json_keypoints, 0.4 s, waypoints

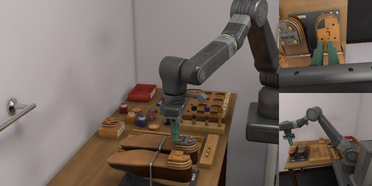R 373 573 220, -1 -1 -100, 0 100 -1, 9. Base. Camera 128 1652 783, 30 -89 -35, -95 -30 -4
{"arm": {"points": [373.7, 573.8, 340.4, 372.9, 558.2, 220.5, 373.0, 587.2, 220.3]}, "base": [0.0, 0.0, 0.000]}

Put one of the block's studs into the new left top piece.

{"arm": {"points": [378.4, 597.8, 326.5, 378.0, 587.8, 206.5, 378.1, 607.8, 206.5]}}
